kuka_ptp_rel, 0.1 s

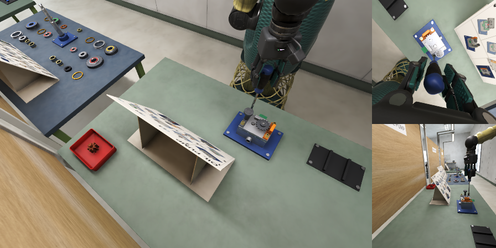R joints 166 -7 17 94 3 -71 171, 671 -8 272, 0 0 -100, 44 -90 0, 42. Torso joints 406. Base. Camera 1121 -19 674, -44 -29 -85, -43 90 -8

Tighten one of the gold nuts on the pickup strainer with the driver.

; hold
